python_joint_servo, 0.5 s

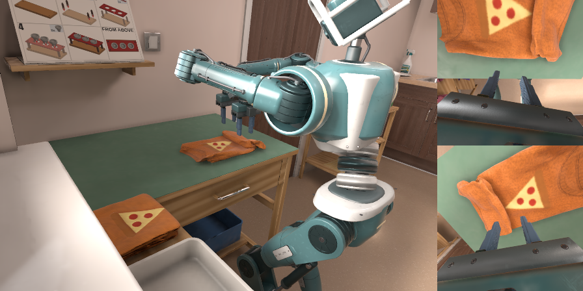R joints 97 4 -104 67 101 -84 -108, 517 3 124, -1 -7 -100, 18 98 -7, 44. L joints 101 25 -105 112 96 -74 74, 377 39 122, 0 -6 -100, -19 -98 6, 44. Torso joints 349. Base. Camera -373 836 516, 69 -61 -39, -64 -77 7
right.servo_j([1.700, 0.073, -1.823, 1.177, 1.757, -1.465, -1.883])
right.gripper.move(0.044)
left.servo_j([1.763, 0.436, -1.824, 1.959, 1.680, -1.286, 1.292])
left.gripper.move(0.044)
torso.move(0.349)
base.move(0.000, 0.000, 0.000)

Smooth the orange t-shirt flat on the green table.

right.servo_j([1.734, 0.231, -1.837, 1.384, 1.771, -1.410, -1.492])
left.servo_j([1.769, 0.509, -1.830, 1.974, 1.671, -1.340, 0.887])
